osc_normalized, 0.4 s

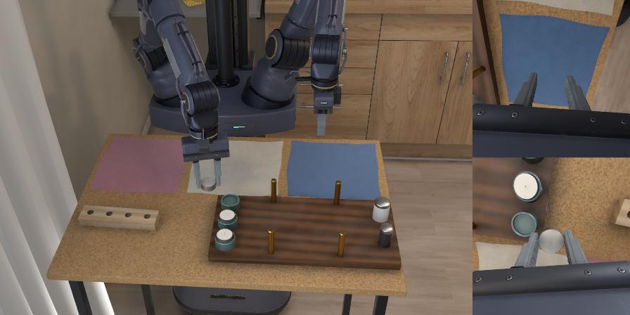R 537 16 102, 16 3 -99, 24 -97 1, 37. L 344 298 146, 0 0 -100, -100 1 0, 41. Base. Camera 1626 215 1026, -79 -9 -61, -9 100 -3

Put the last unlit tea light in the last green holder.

[0.034, 0.300, -0.024, 0.005, -0.006, 0.068, 0.38, 0.000, 0.003, -0.001, 0.000, 0.000, 0.000, 0.25, 0.000, 0.000, 0.000]
